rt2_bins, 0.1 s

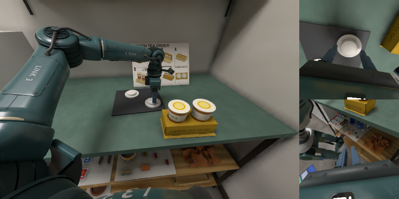R 292 -357 77, 10 82 -56, 99 -12 -1, 14. L 527 196 55, 1 1 -100, -89 -46 -2, 70. Base. Head 24 36. Camera 109 35 359, 74 33 -59, 40 -91 0

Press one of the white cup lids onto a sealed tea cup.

0 128 128 128 128 128 128 222 128 128 128 128 128 128 92 128 128 128 128 128
